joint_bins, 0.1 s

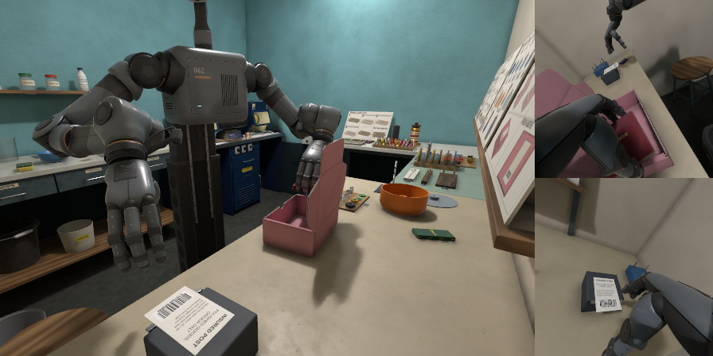R joints -4 54 -7 118 26 -67 54, 537 -389 982, 9 9 -99, 92 -39 5, 96, tips 17 -11 123, 29 102 125, 6 105 124, -18 105 121. L joints 14 43 -29 123 62 -72 -15, 461 97 954, -9 -4 -100, -42 91 0, 80, tips 17 1 124, 28 -95 125, 6 -95 124, -17 -95 121. Torso joints 747. Base. Camera 943 -497 1204, -71 64 -30, 67 75 -1

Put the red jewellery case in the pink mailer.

128 127 132 123 127 122 136 255 128 128 128 128 128 128 128 128 128 128 128 128 140 118 119 113 128 129 123 172 128 128 128 128 128 128 128 128 128 128 128 128 128 128 128 128
